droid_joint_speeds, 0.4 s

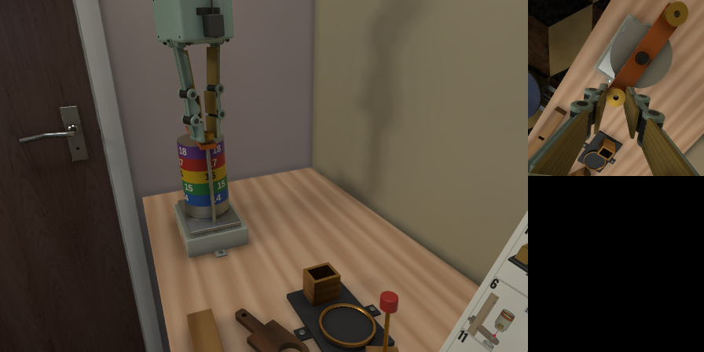R joints -53 43 90 0 47 -65, 543 679 1079, 0 0 -100, 89 46 0, 28. Torso joints 236. Camera 408 -43 1273, 31 87 -39, 94 -35 -3

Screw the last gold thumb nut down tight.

[0.00, 0.00, 0.00, 0.00, 0.00, 1.53, 0.88, 0.000]
